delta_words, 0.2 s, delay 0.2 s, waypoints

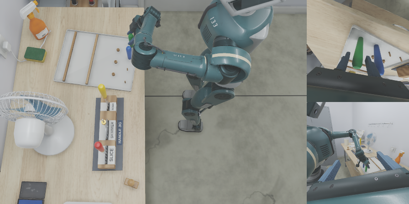R 165 952 1005, -43 7 -90, -88 -27 40, 110. L -78 1250 759, -50 86 -4, 11 1 -99, 46. Base. Camera 2235, 3 95 32, 100 -3 0

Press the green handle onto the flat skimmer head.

L right 0 close 38 B500500500
